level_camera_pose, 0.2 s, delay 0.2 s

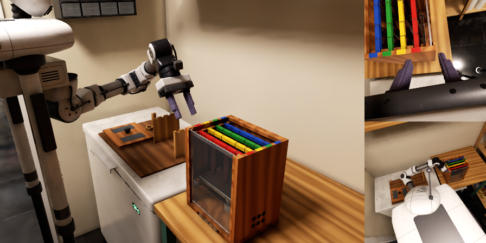R 2 329 873, 34 82 -45, -79 -1 -62, 50. Base. Camera 1504, -1 38 93, 100 3 0
R501582468534582455421499438050 B500500500

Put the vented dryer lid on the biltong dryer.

R488590489536583457424499435050
